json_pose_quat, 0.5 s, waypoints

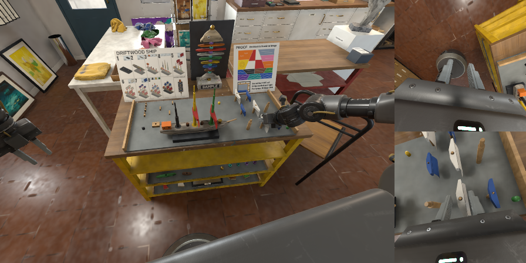R 584 -505 876, 64 -8 -77, -13 -99 0, 39. L 526 423 1001, -11 -9 -99, 67 -74 -1, 35. Base. Camera 125 -20 1455, 62 -16 -76, -26 -97 0
{"right": {"position": [0.584, -0.505, 0.876], "rotation": [0.021, 0.938, -0.060, 0.342], "gripper": 0.039}, "left": {"position": [0.526, 0.423, 1.001], "rotation": [0.023, 0.931, 0.357, -0.067], "gripper": 0.035}, "base": [0.000, 0.000, 0.000]}

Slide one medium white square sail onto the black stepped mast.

{"right": {"gripper": 0.000}}
